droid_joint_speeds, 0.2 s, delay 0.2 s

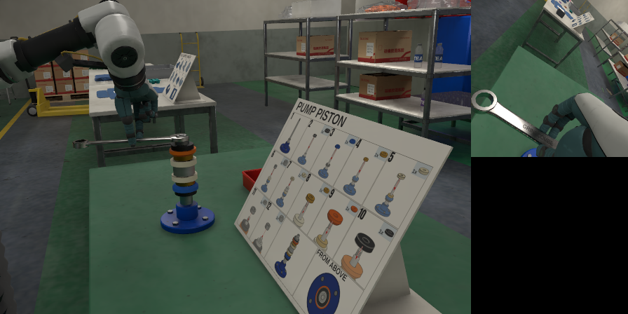R joints 36 42 68 75 -102 -75, 485 -438 1000, 3 4 -100, 32 95 4, 14, tips 16 32 124, 24 60 125, 6 61 125, -10 43 56, -22 42 51. Torso joints 444. Base. Camera 334 -1316 1209, 38 88 -29, 91 -40 -4

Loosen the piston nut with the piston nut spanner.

[0.00, 0.00, 0.00, 0.00, 0.00, 0.00, 1.00, 0.000, 0.000, 0.000, 0.000, 0.000, 0.000, 0.000, 0.000, 0.000, 0.000, 0.000, 0.000, 0.000, 0.000, 0.000, 0.000, 0.000, 0.000, 0.00]
